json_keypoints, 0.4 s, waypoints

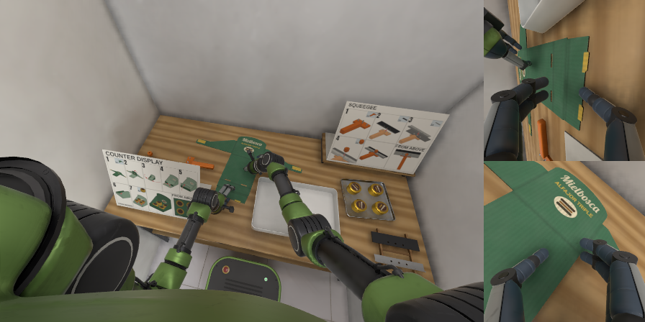R 650 63 32, 64 14 -76, 57 -75 34, 47, tips 0 -33 145, 12 31 147, -12 31 147. L 443 149 36, 70 -27 -66, -65 13 -75, 46, tips 0 31 145, 12 -32 147, -12 -32 147. Base. Head 12 58. Camera 99 15 922, 52 11 -85, 21 -98 0
{"right": {"points": [574.1, 45.8, 122.5, 631.3, 88.4, 20.3, 669.7, 37.9, 42.9], "thumb": [0.0, -33.0, 145.2], "index": [11.5, 31.5, 146.7], "middle": [-11.5, 31.5, 146.7]}, "left": {"points": [358.2, 181.9, 115.1, 421.2, 153.5, 11.6, 464.0, 144.8, 61.0], "thumb": [0.0, 31.1, 145.2], "index": [11.5, -31.9, 146.8], "middle": [-11.5, -31.9, 146.8]}, "base": [0.0, 0.0, 0.000], "head": [0.207, 1.011]}

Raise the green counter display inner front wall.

{"right": {"points": [573.8, 46.0, 113.3, 630.4, 89.1, 10.7, 669.6, 37.6, 33.7], "thumb": [0.0, -34.3, 145.3], "index": [11.5, 31.8, 146.7], "middle": [-11.5, 31.8, 146.7]}, "left": {"points": [370.8, 180.6, 114.0, 431.8, 152.6, 8.1, 478.7, 143.0, 62.4], "thumb": [0.0, 36.9, 146.1], "index": [11.5, -32.4, 146.7], "middle": [-11.5, -32.4, 146.7]}, "base": [0.0, -0.1, 0.000]}
